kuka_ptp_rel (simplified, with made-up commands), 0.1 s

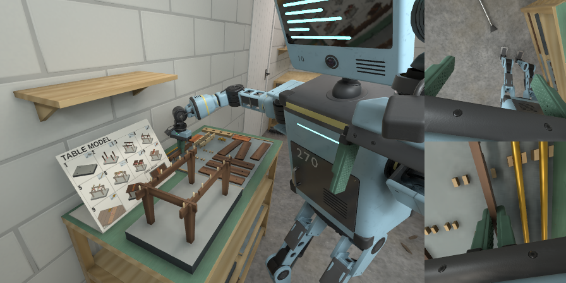R joints 87 87 -85 81 -89 74 -45, 378 -644 51, 0 0 -100, 63 -78 0, 7. L joints 150 55 -94 98 120 -115 49, 400 318 440, 0 0 -100, 0 -100 0, 110. Torso joints 470. Base. Camera 662 416 621, -37 -83 -43, -92 40 1

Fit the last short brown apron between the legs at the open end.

R: PTP_REL {A1 0.67, A2 1.34, A3 1.14, A4 3.60, A5 -0.46, A6 1.74, A7 -0.39}
R: GRIP(0.0)
